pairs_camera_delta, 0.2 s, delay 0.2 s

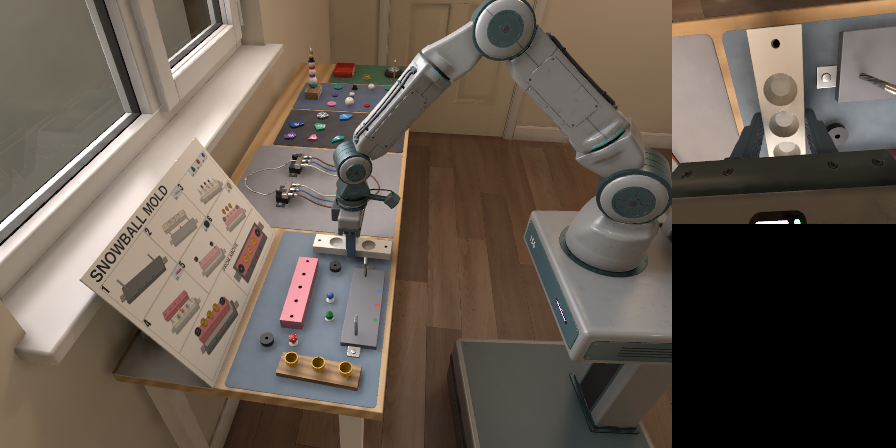R 39 47 1049, 3 76 65, -17 64 -75, 44. Base. Camera 740, -3 -76 -64

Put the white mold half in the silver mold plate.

position x=+0 y=-29 z=-31 rotation rx=+0.4 ry=+10.8 rz=+9.2 grip=-11 | base forward=+0 left=+0 turn_left=+0.0
